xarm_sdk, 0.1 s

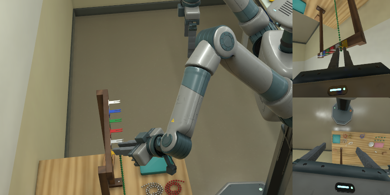R 442 39 1541, 0 0 -100, 0 100 0, 128. L 697 398 1378, 68 -46 -57, 57 82 1, 17. Camera 589 1263 2376, 1 -74 -67, -100 1 -3
right.set_servo_cartesian([441.7, 39.1, 1540.5, 180.0, -0.1, -180.0])
right.set_gripper_position(850)
left.set_servo_cartesian([697.1, 398.2, 1377.6, 179.5, 54.9, 145.2])
left.set_gripper_position(113)

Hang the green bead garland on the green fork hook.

right.set_servo_cartesian([441.1, 39.2, 1540.7, 179.9, 0.0, -180.0])
left.set_servo_cartesian([697.2, 398.0, 1378.0, 179.4, 55.0, 145.2])
